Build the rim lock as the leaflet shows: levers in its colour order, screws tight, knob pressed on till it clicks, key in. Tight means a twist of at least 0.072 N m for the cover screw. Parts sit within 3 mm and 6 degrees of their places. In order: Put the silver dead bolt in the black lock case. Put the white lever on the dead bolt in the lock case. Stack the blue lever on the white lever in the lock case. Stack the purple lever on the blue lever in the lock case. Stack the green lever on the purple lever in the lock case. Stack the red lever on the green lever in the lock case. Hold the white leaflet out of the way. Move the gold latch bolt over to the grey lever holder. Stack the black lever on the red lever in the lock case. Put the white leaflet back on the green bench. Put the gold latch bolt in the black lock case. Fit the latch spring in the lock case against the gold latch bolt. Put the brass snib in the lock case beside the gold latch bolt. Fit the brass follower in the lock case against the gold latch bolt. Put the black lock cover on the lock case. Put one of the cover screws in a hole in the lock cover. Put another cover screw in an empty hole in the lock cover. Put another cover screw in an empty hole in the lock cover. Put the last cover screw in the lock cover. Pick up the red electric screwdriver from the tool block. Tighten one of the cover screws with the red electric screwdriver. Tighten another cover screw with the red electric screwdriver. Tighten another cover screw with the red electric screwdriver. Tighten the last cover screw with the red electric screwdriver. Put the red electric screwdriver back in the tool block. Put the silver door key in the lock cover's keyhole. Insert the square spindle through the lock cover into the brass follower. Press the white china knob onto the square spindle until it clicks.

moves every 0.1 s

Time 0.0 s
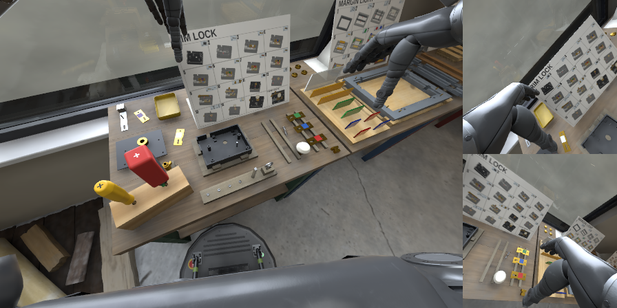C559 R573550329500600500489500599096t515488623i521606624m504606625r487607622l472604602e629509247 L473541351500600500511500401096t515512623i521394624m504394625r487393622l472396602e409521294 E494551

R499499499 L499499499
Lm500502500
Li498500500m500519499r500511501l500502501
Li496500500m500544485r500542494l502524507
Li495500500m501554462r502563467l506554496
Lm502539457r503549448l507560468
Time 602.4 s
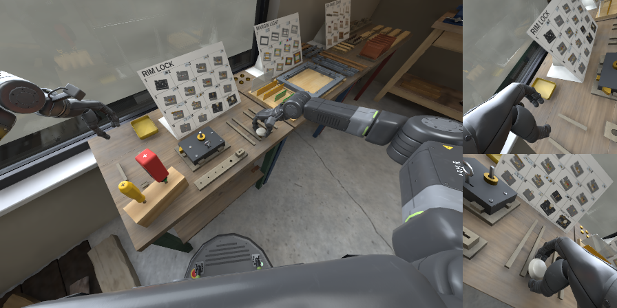C554 R536628378500600499434500575043t515515625i524572626m506574625r490540566l478539560e606562306 L399594346513599493507492401046t515483624i523423625m506423626r490460566l478461559e369562253 E493551

Rt502529493i499489497m500486497r500500497l501500497
Rt503538488i498484495m499483494l501500497
Rt503536489m499483494r500500497
Rt502528493i499487497m500485496r500500497l501500497
Rt501525494i499488498m500487497
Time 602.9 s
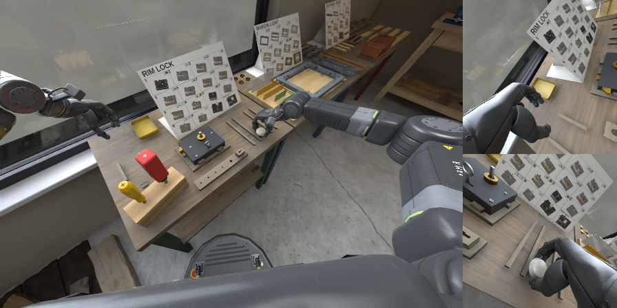C554 R536628378500600499434500575038t515518624i524571625m506572625r491540561l480539555e606562306 L399594346513599493507492401046t515483624i523423625m506423626r490460566l478461559e369562253 E493551

Ri499489498r499500497l500500498
Rt501526493r499500497l500500498
hold
R500498499m500487496r500501498l500501498
R500495499
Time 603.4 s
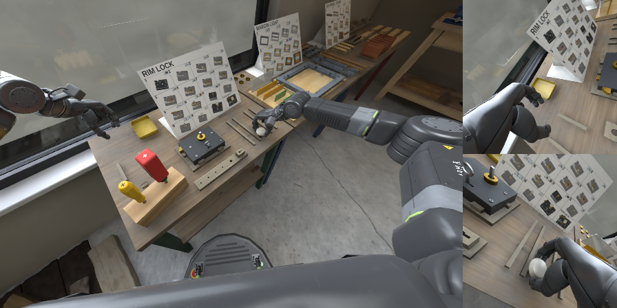C554 R536628378500600499434500575038t515518624i524571625m506572625r490540558l479540552e606562306 L399594346513599493507492401046t515483624i523423625m506423626r490460566l478461559e369562253 E493551

R501491499
R501487499r500501499l500501499
R501484499
R500482500t502528493i498488497m500486495r500501499l500501499
R501485500t502531491i498486496m500484494r500501499
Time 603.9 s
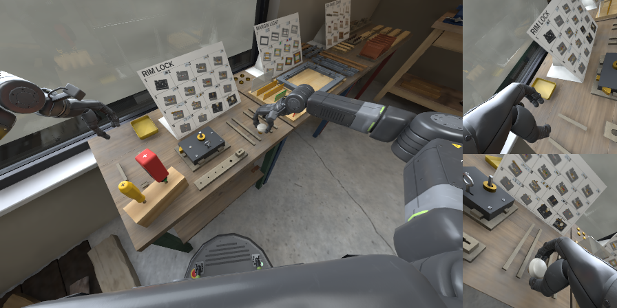C554 R536621378500600500434500575038t515518624i524571625m507572625r490542556l478541551e607559306 L399594346513599493507492401046t515483624i523423625m506423626r490460566l478461559e369562253 E493551

R501490499t503535490i498484496m499483494r499501499l500501500e500493501
R501493499t503536489m499482494
Rt503536488r500501500
hold
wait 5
R495497498
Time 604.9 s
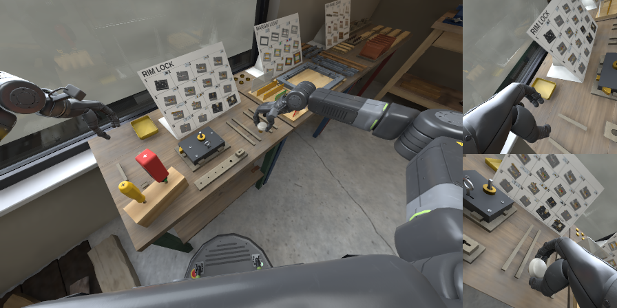C554 R536619378500600499434500575038t515519624i524571625m506572625r490543556l478542551e607557306 L399594346513599493507492401046t515483624i523423625m506423626r490460566l478461559e369562253 E493551

R487494496500500499500
R475490494
R465487492499500499500
R454484490499500499500
R449482489499500498500e469490520
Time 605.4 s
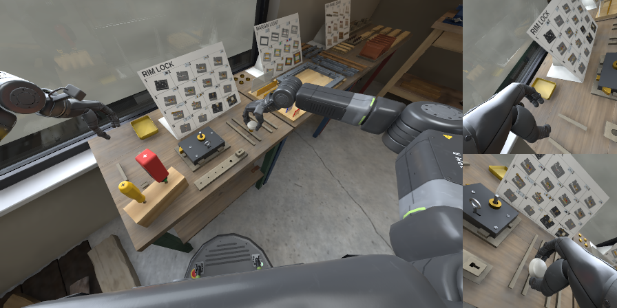C554 R522615375501600498434502575038t515519624i524571625m506572625r490543556l478542551e600556311 L399594346513599493507492401046t515483624i523423625m506423626r490460566l478461559e369562253 E493551

R446481488499500498500e463488521
R446481488499500498500e461489519
R446481488498500498500e457490518
R448482488e456490516
R447481488499500499500e454490513
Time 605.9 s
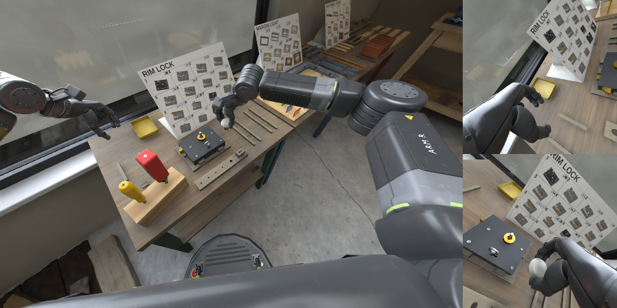C554 R493606369505600496434507575037t515519624i524571625m506572625r490543556l478542551e579550321 L399595346513599493507492401046t515483624i523423625m506423626r490460566l478461559e369562253 E493551

R449482488499500499500e453490510
R454485489499500499500e456492507
R461491491499501499500e462495504
R474497494
R484502496500500500500
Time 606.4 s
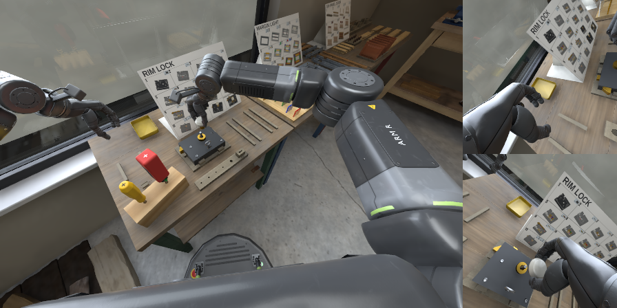C554 R472600364507600494435510575037t515519624i524571625m506572625r490543556l478542551e560547324 L400594346513599493507492401046t515483624i523423625m506423626r490460566l478461559e369562253 E493551

R494507498
R499509499
R501507499m500482493
R501504499
hold
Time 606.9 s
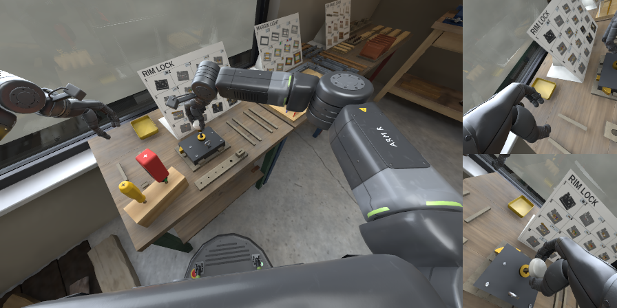C554 R470604364507600494435510575038t515519624i524571625m507572625r490543556l478542551e558549324 L400594346513599493507492401046t515483624i523423625m506423626r490460566l478461559e369562253 E493551

hold
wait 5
R501500499500500499500
R501502499500500497500
R500502499500500496500
R501502500
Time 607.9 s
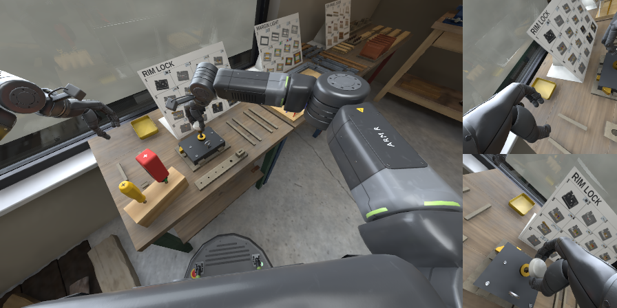C554 R470605364511599493435512575038t515519624i524571625m507572625r490543556l478542551e556549324 L400594346513599493507492401046t515483624i523423625m506423626r490460566l478461559e369562253 E493551

hold
R502501499
R501501499
hold
R500500499
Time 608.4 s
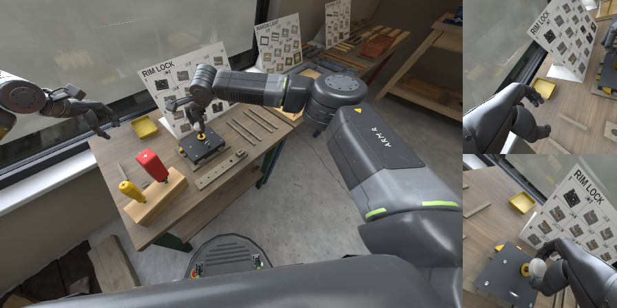C554 R470607364511599493435512575038t515519624i524571625m507572625r490543556l478542551e556550324 L400594346513599493507492401046t515483624i523423625m506423626r490460566l478461559e369562253 E493551

R501500499
R501501499
R501501499
R501501499
R501502499
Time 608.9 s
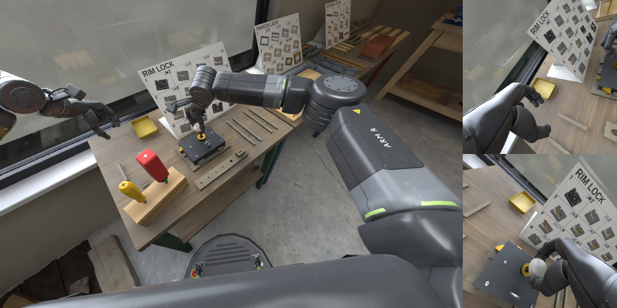C554 R470608364511599493435512575038t515519624i524571625m507572625r490543556l478542551e555550324 L400594346513599493507492401046t515483624i523423625m506423626r490460566l478461559e369562253 E493551

R501503499
R501504499
R501503499m499481493
R501502499
R501502499
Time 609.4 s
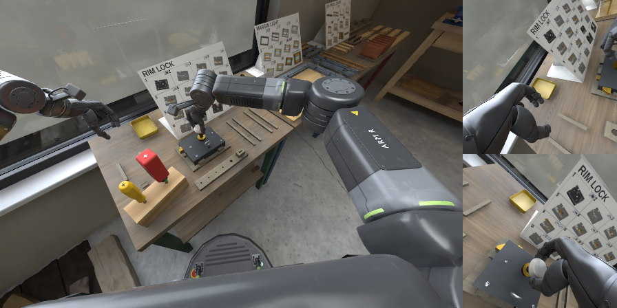C554 R470610364511599493435512575037t515519624i524571625m507572625r490543556l478542551e555551324 L400594346513599493507492401046t515483624i523423625m506423626r490460566l478461559e369562253 E493551

hold
R501501499
R501500499
R501501499
hold
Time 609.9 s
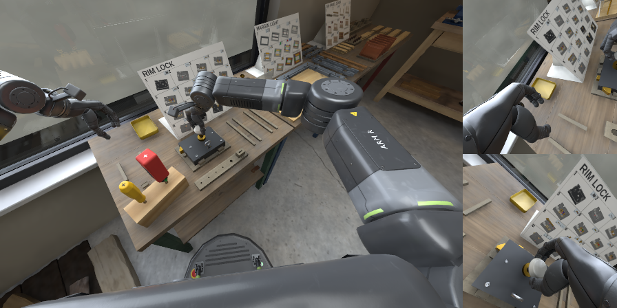C554 R469611364511599494435512575037t515519624i524571625m507572625r490543556l478542551e555552324 L400594346513599493507492401046t515483624i523423625m506423626r490460566l478461559e369562253 E493551

R502501499
R502502499
R501499499
hold
hold
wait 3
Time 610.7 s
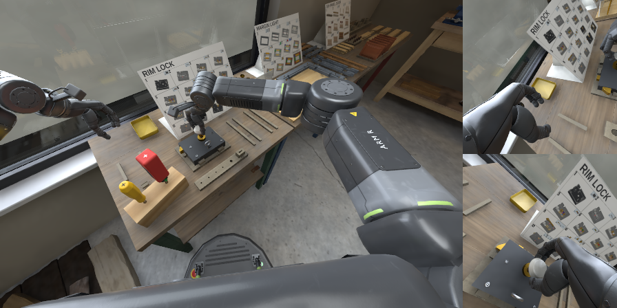C554 R469611364511599494435512575037t515519624i524571625m507572625r490543556l478542551e555552324 L400594346513599493507492401046t515483624i523423625m506423626r490460566l478461559e369562253 E493551

hold
R501500500
R501501500
R501503499m498481492
R501504499
R502504499
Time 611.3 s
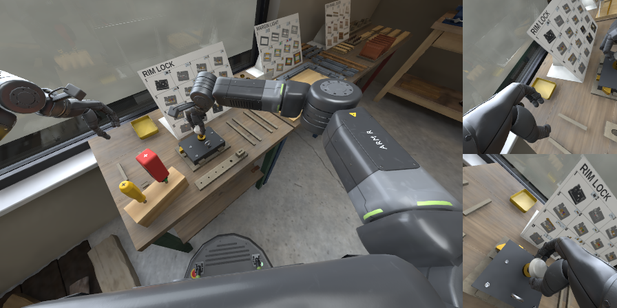C554 R469611364511599494435512575037t515518624i524570625m505571624r490543556l478542551e555552324 L399594346513599493507492401046t515483624i523423625m506423626r490460566l478461559e369562253 E493551

R502505499
hold
R502506499
R502507500
hold
R502508499t503536489i498487497m501483494
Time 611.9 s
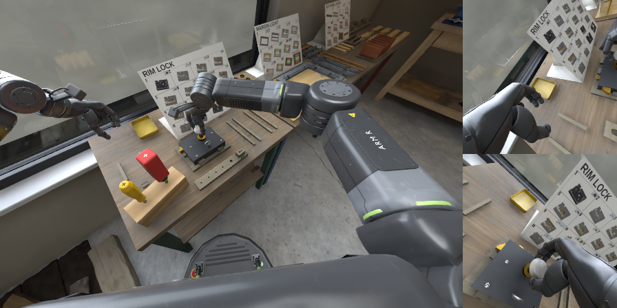C554 R469612365511599494435512575037t515518624i524569625m505571624r490543556l478542551e555553324 L399594346513599493507492401046t515483624i523423625m506423626r490460566l478461559e369562253 E493551

hold
R502509499
hold
R502510499
R503511499
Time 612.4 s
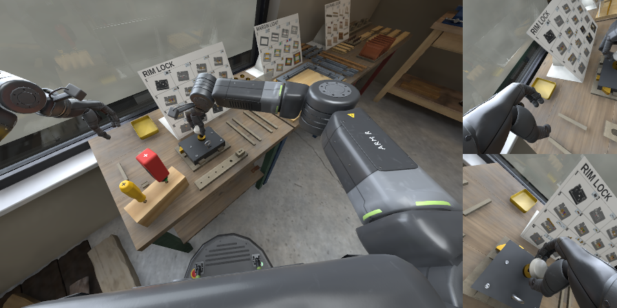C554 R469612365511599494435511575037t515518624i523569625m506570623r490543556l478542551e554553324 L399594346513599493507492401046t515483624i523423625m506423626r490460566l478461559e369562253 E493551

R503511499t502537488
R503511499t503537489i498485496m500485496
R502506500t503534488i499484495m499481494
R501500501t502525491i499488496m499485496
R501501501m500484495
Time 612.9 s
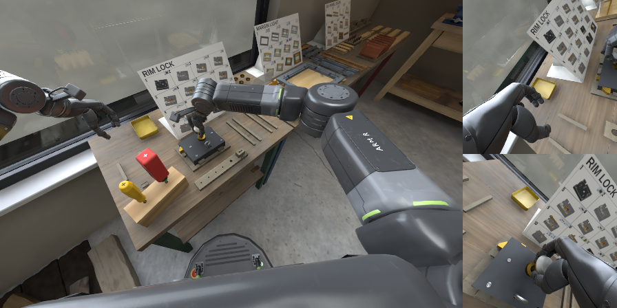C554 R469615364511599494435512575016t516530622i523559623m505563623r490543556l478542551e555555324 L399594346513599493507492401046t515483624i523423625m506423626r490460566l478461559e369562253 E493551

R501502501t501526490
R501503500t501528489i499491497
hold
R501504500
R501505500
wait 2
R501503500499500500500
R501502500
R501501500500500500500
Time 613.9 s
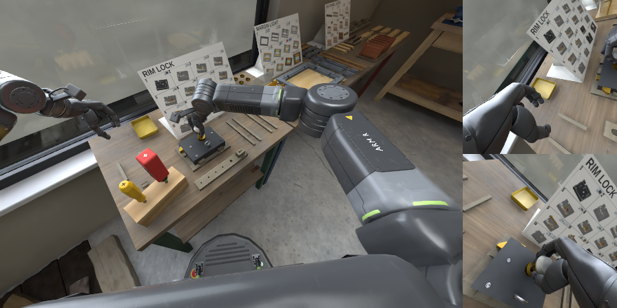C554 R469615364511599495435511575016t517530622i524558623m506563623r490543556l478542551e555555324 L399594346513599493507492401046t515483624i523423625m506423626r490460566l478461559e369562253 E493551

R501500500
R501499500t500527490m499484494
hold
hold
R501499499500500500500
hold
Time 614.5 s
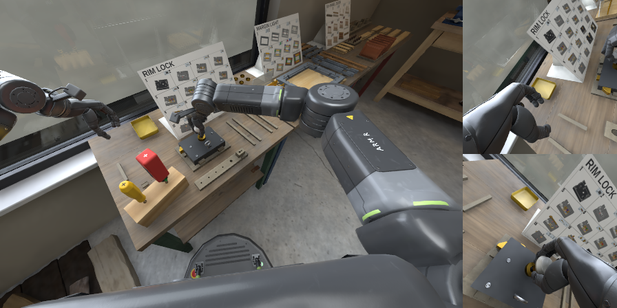C554 R469615364511599496435511575016t516530623i524558623m506563624r490543556l478542551e555555324 L399594346513599493507492401046t515483624i523423625m506423626r490460566l478461559e369562253 E493551

R501499500
Ri498492498m499483493
Rt500517495i499495499m500490496
Rt500503499i500499499m500498499
Rt500499500i500500499m501501500
Rt500499500i500501500m500502500
Rt500499500i500502500m500502500
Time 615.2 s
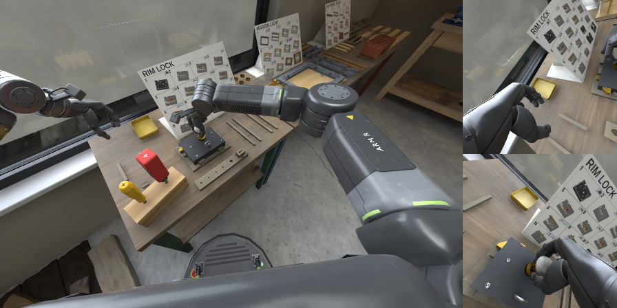C554 R469615364511599495435511575021t516527623i524560623m506565624r490543556l478542551e555555324 L400594346513599493507492401046t515483624i523423625m506423626r490460566l478461559e369562253 E493551

Ri500503500m500503500
Rt499493500i500510501m500508501r500499502l500499502
Rt499485501i500516502m500514501r500497504
Rt499479501i500520502m500517501r500498506l501498505
Rt499483501i500519501m500516501r500500504l501499503
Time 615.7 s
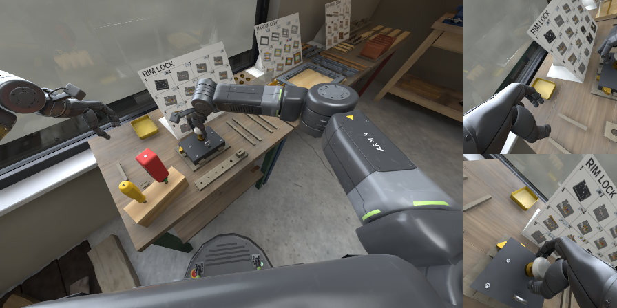C554 R469615364511599495435511575058t515509624i524581625m506582625r490541561l478540555e555555324 L400594346513599493507492401046t515483624i523423625m506423626r490460566l478461559e369562253 E493551

Rt500491500r500500503
Rr500500502l501499503
Rr500500502
Rr500500502
Rr500500502l500500502
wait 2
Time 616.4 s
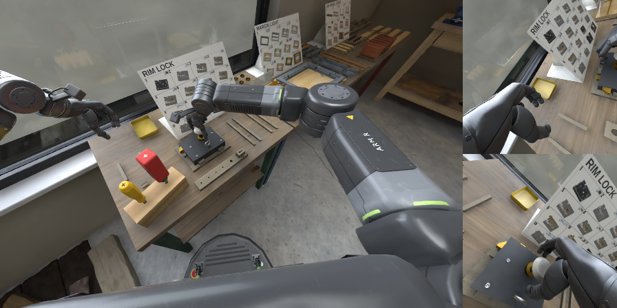C554 R469615364511599495435511575071t515503624i524589625m506589625r490541566l479539560e555555324 L400594346513599493507492401046t515483624i523423625m506423626r490460566l478461559e369562253 E493551

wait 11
R501498499
R501496499
R501493499500501501500
R501489499
R501487499
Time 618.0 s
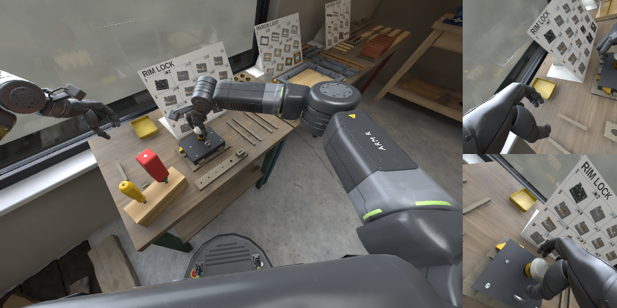C554 R469612364511599495436510576071t515503624i524589625m506589625r490541566l479539560e556554324 L400594346513599493507492401046t515483624i523423625m506423626r490460566l478461559e369562253 E493551

R501489499
R501493499
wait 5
R501498499
hold
hold
hold
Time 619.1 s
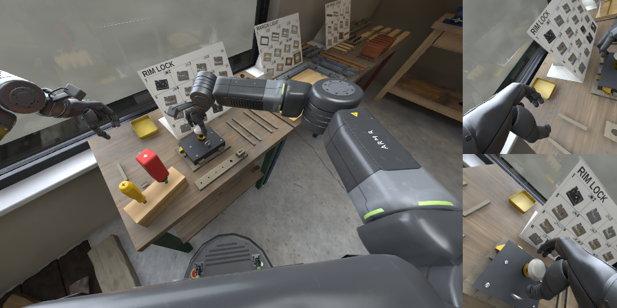C554 R469610364511599495436511576071t515503624i524589625m506589625r490541566l479539560e556552324 L400594346513599493507492401046t515483624i523423625m506423626r490460566l478461559e369562253 E493551

R502500500502500503500t500506500i500496500m500496500
R503502500504500507500t500507500i500495500m500495500
R504503499504500508500t500506500i500495500m500495500
R504502498504500508500t500506500i500495500m500495500
Ri500495500m500495500
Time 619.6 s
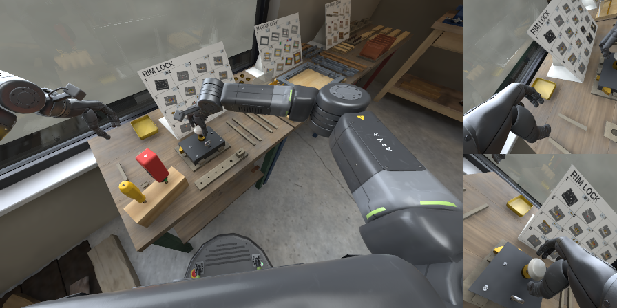C554 R470611364501600500435500576057t516511624i524583625m506583625r490541566l479539560e562555323 L400594346513599493507492401046t515483624i523423625m506423626r490460566l478461559e369562253 E493551

Rt499505500i500495500m500495500
Rt499504500i500495500m501495500
Rt500504500i500495500m501495500
Rt500504500i500495500m500495500
Rt500504500i500495500m500495500
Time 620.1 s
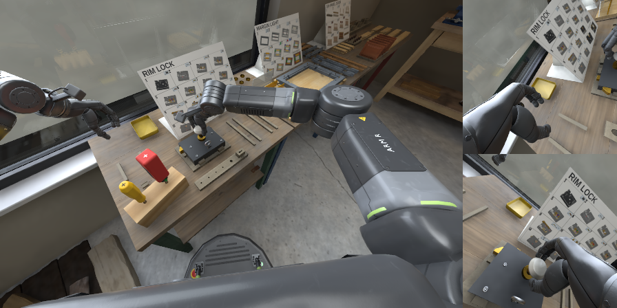C554 R470611364499600501435499576044t515517624i524575626m507575626r490541566l479539560e562556323 L399594346513599493507492401046t515483624i523423625m506423626r490460566l478461559e369562253 E493551

Rt500499500i500495500m500499500
Rt500504500i500498500m500498499
Rt501510499i499497499m500496499r500500498l500500498
Rt501515498i499496499m500495498r500500497
Ri499495499l501500497
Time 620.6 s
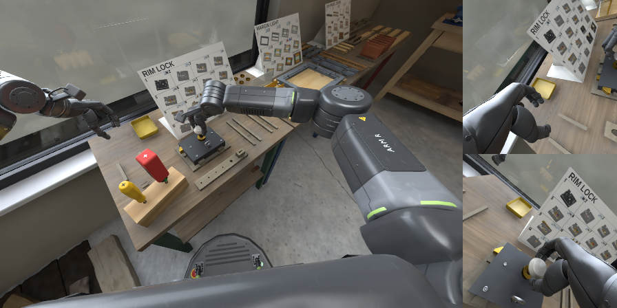C554 R470611364499600501435499576041t515518624i524574625m507574625r490541564l479539558e562556323 L400594346513599493507492401046t515483624i523423625m506423626r490460566l478461559e369562253 E493551

Rt501514498i500493499m500493498r500500497
Rr500500497l501501497
R501497499
R501496499i499493499r500500497l500500498
R501495499l500500498
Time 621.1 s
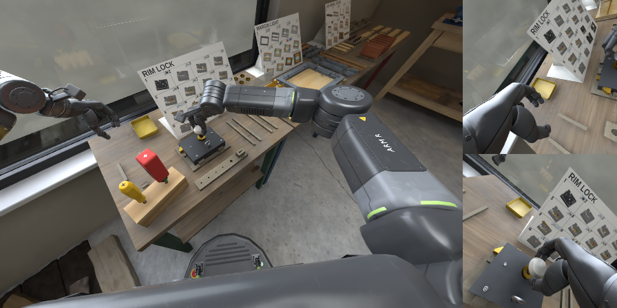C554 R470611364499600501435499576040t515518624i524573625m507574625r490541560l479540554e563555323 L400594346513599493507492401046t515483624i523423625m506423626r490460566l478461559e369562253 E493551

R501495499r500501497l500500498
R501494499
R501493500
R501492500r499501498l500501499
R501492499
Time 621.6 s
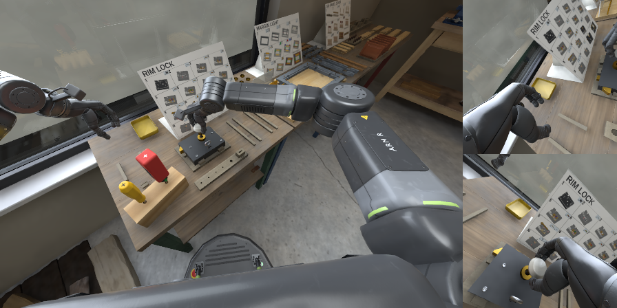C554 R470609364499600501435499576040t515518624i524573625m507574625r490542557l479540552e563554323 L400594346513599493507492401046t515483624i523423625m506423626r490460566l478461559e369562253 E493551

R501493499
R501493499r500501499l500501499
R501493499
R501493499
R501494499
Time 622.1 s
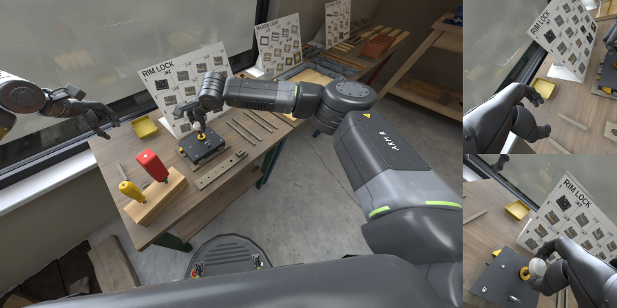C554 R470606364499600501435499576040t515518624i524573625m507574625r490543555l478542551e563553324 L399594346513599493507492401046t515483624i523423625m506423626r490460566l478461559e369562253 E493551

R501495499
R501496499e500496500
Re500496500
hold
hold
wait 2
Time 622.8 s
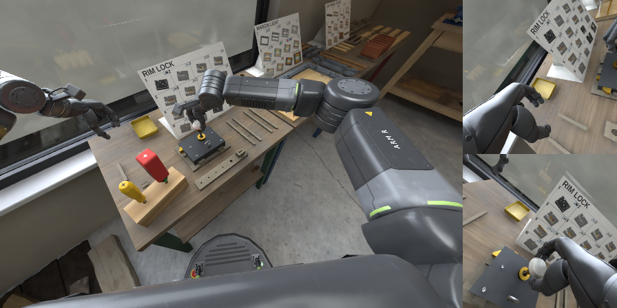C554 R470605364499600501435499576040t515518624i524573625m507574625r490543555l478542551e563551324 L400594346513599493507492401046t515483624i523423625m506423626r490460566l478461559e369562253 E493551

hold
R501500499
R501501499
R501503499
R501503499
R501503499
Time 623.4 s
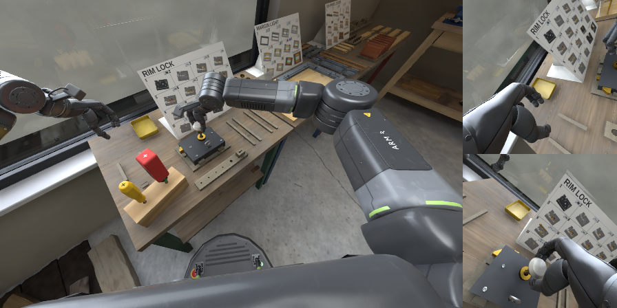C554 R470606364499600501435499576040t515518624i524573625m507574625r490543555l478542551e563552324 L400594346513599493507492401046t515483624i523423625m506423626r490460566l478461559e369562253 E493551

R501503499
R501504499
R501504499
R501504499
R501504499
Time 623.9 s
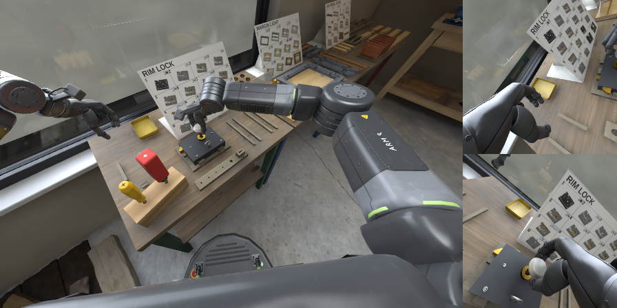C554 R470609364499600501435499576040t515518624i524573625m507574625r490543555l478542551e562554323 L400594346513599493507492401046t515483624i523423625m506423626r490460566l478461559e369562253 E493551

R501503499
R501502500
R501501500
R501500499
R501500499
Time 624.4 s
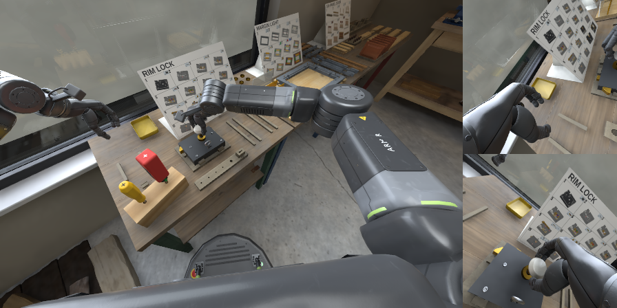C554 R470611364499600501435499576040t515518624i524573625m507574625r490543555l478542551e562555323 L400594346513599493507492401046t515483624i523423625m506423626r490460566l478461559e369562253 E493551

R501500499
R501500499
R501500499
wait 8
Rt500507499i499497500m500497500
Rt500499500i500499500m500499500
Ri500501500m500501500
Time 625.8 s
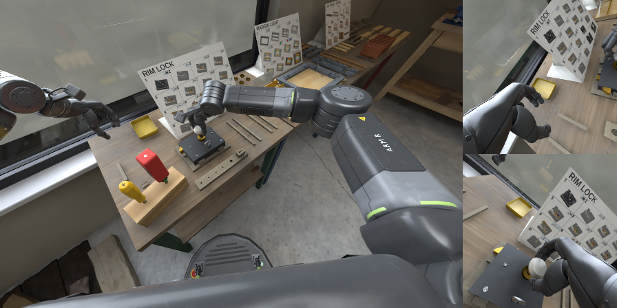C554 R470611364499600501435499576042t515517624i524573626m507574625r490543555l478542551e562556323 L399594346513599493507492401046t515483624i523423625m506423626r490460566l478461559e369562253 E493551

Rt500499500i500502500m500502500
Rt500499500i500503500m500503500
Rt500497500i500503500m500503500
R501499499t500492500i500509500m500508500r500499504l500499503
Ri500509500m500508500
Rr500498506l501498506
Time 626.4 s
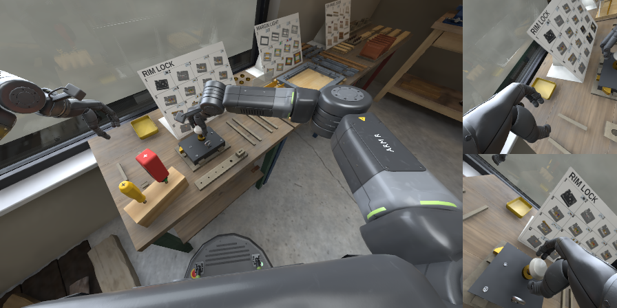C554 R470612364499600501435499576058t515510625i524583626m507583625r490542559l478541553e562556323 L400594346513599493507492401046t515483624i523423625m506423626r490460566l478461559e369562253 E493551

Rl500499504
Rr500500502l500500503
Rr500500502l500500502
Rr500500502
Rr500500502
Rr500500502l501500501
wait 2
Rl500500501
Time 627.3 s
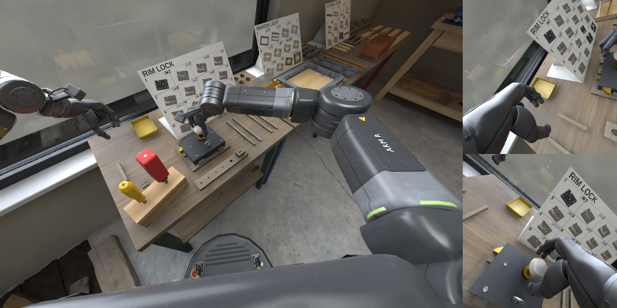C554 R470612364499600501435499576062t515508624i524585626m507585625r490541565l479539559e562556323 L399594346513599493507492401046t515483624i523423625m506423626r490460566l478461559e369562253 E493551

R501497499
R501493499
R502487499
R504480499
R510477500500501501500
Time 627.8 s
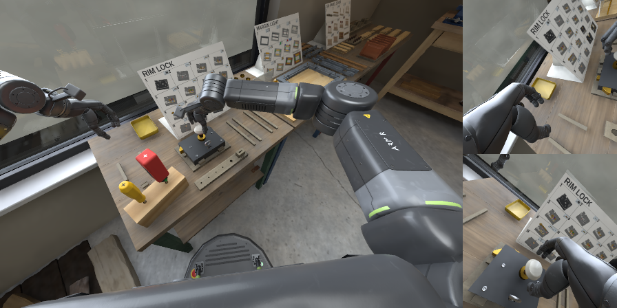C554 R471606364499600501435498576062t515508624i524585626m507585625r490541566l479539560e563553323 L400594346513599493507492401046t515483624i523423625m506423626r490460566l478461559e369562253 E493551

R519478500500503501500e516486499
R532482500500505500500
R545487500500507500500
R553493500500508500500
R557495501500509500500e544496487
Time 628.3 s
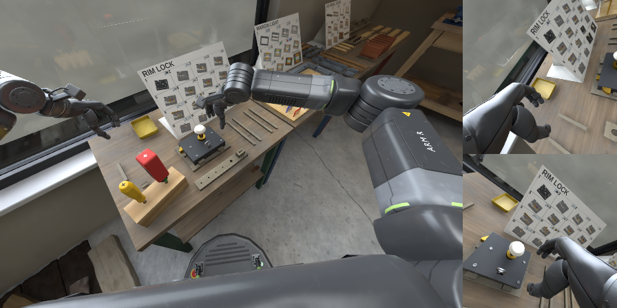C554 R491599365499600502444498583062t515508624i524585626m507585625r490541566l479539560e579549321 L400594346513599493507492401046t515483624i523423625m506423626r490460566l478461559e369562253 E493551

R560496501499510499500e545495484
R559496501499510500500e544496481
R559497500499509500500e541498479
R559495501500509500500e540498476
R560496501500510499500e537498475
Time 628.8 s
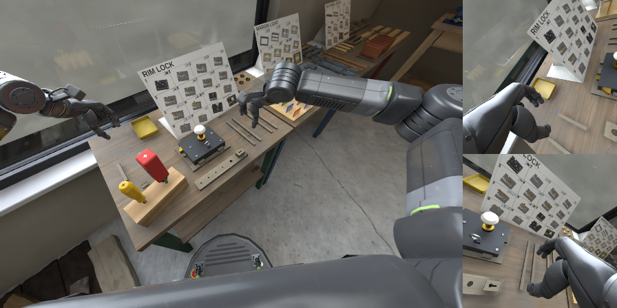C554 R521598366499600502459498591062t515508624i524585626m507585625r490541566l479539560e602548311 L399594346513599493507492401046t515483624i523423625m506423626r490460566l478461559e369562253 E493551

R560496501499510499500e537499472
R560496501499510500500e534499471
R560496501500510500500e531499470
R559496500500509500500e530499468
R559496500499509500500e526499469
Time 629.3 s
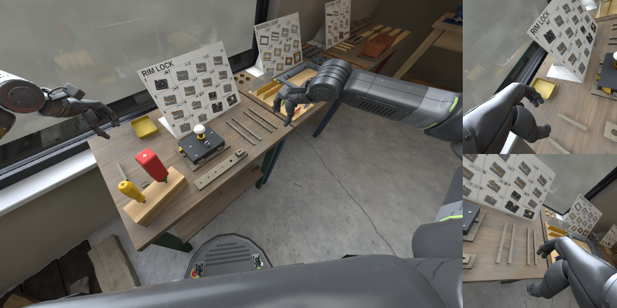C554 R552596366499600501476499597062t515508624i524585626m507585625r490541566l479539560e619546295 L399594346513599493507492401046t515483624i523423625m506423626r490460566l478461559e369562253 E493551

R556496501499509499500
R550496501500508499500
R539497500500506500500
R526498500500505500500
R515498500
